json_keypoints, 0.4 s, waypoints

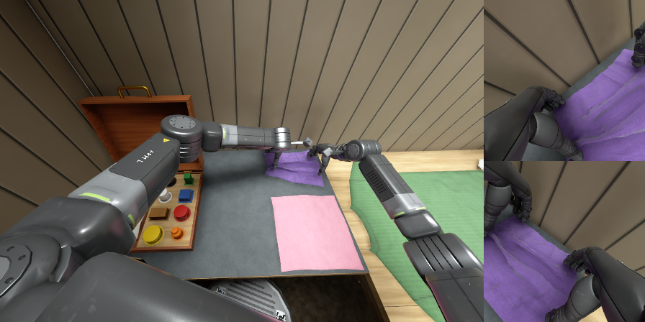R 625 -126 863, -2 14 -99, 89 46 5, 87, tips 15 -4 124, 21 98 126, 4 98 125, -13 99 122, -27 96 107. L 607 49 855, -3 -2 -100, -96 -29 4, 86, tips 15 3 125, 21 -97 126, 4 -99 126, -13 -98 121, -28 -99 105. Base. Head 18 48. Camera 75 24 1428, 62 21 -75, 31 -95 -1
{"right": {"points": [628.1, -142.6, 981.4, 577.7, -150.1, 860.2, 673.2, -101.0, 865.2], "thumb": [14.8, -4.3, 124.3], "index": [21.2, 98.3, 125.6], "middle": [3.8, 98.1, 125.4], "ring": [-12.6, 98.8, 121.6], "little": [-27.1, 95.8, 106.6]}, "left": {"points": [611.2, 51.5, 974.4, 556.4, 33.8, 856.6, 657.9, 64.5, 852.5], "thumb": [14.8, 2.8, 125.3], "index": [20.6, -97.4, 125.9], "middle": [4.0, -99.2, 125.5], "ring": [-12.6, -98.5, 121.5], "little": [-27.8, -98.6, 105.1]}, "base": [0.0, 0.0, 0.000], "head": [0.316, 0.839]}

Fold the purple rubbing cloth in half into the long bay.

{"right": {"points": [602.4, -147.0, 979.5, 557.7, -153.1, 855.9, 653.6, -104.8, 865.9], "thumb": [14.9, -4.6, 124.3], "index": [21.2, 97.8, 125.5], "middle": [3.9, 98.6, 125.4], "ring": [-12.5, 99.2, 121.6], "little": [-27.7, 98.9, 105.0]}, "left": {"points": [591.2, 51.6, 975.8, 549.1, 35.8, 853.3, 647.2, 63.9, 858.6], "thumb": [14.9, 5.4, 124.5], "index": [21.7, -96.5, 125.6], "middle": [4.0, -98.5, 124.5], "little": [-27.3, -98.0, 105.1]}, "base": [-0.1, 0.0, 0.000]}
